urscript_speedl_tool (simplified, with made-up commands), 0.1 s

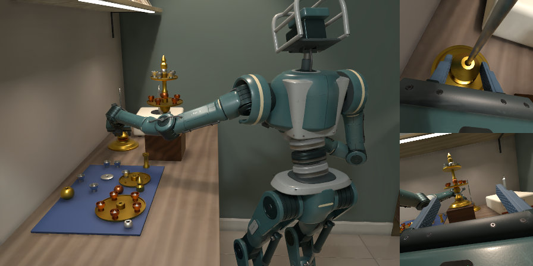R 227 366 1467, -91 -38 17, 18 -1 98, 110. L -376 511 1547, -5 67 74, 100 0 7, 55. Base. Camera 577, 0 31 95, 100 0 0

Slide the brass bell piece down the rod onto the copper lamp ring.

right: speedl(in_tool([0.000, 0.000, 0.000, 0.00, 0.00, 0.00]), a=5)
right: rq_move(0)
left: speedl(in_tool([-0.014, 0.001, 0.010, 0.00, 0.00, 0.00]), a=5)
left: rq_move(157)
set_base([0.000, 0.000, 0.00])
